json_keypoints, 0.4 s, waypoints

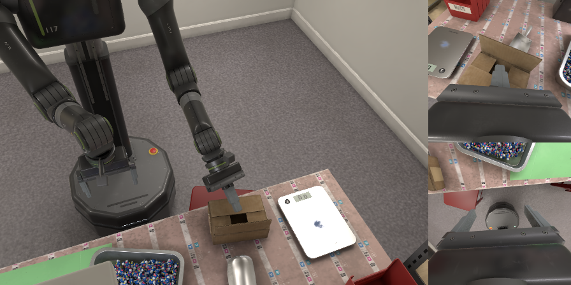R 589 -9 224, 0 0 -100, 0 -100 0, 110. L 694 311 103, 81 15 -57, 19 -98 0, 0. Camera 1187 46 1044, -60 23 -76, 34 94 2
{"right": {"points": [589.2, -8.5, 344.3, 589.0, 56.2, 224.2, 588.9, -73.8, 224.5]}, "left": {"points": [597.4, 292.6, 171.5, 696.2, 301.3, 103.2, 692.4, 321.0, 103.1]}}

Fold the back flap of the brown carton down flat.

{"right": {"points": [588.7, -9.0, 344.3, 588.6, 55.9, 224.2, 588.5, -74.1, 224.4]}, "left": {"points": [645.8, 281.7, 210.8, 744.6, 290.4, 142.5, 740.7, 310.1, 142.4]}}
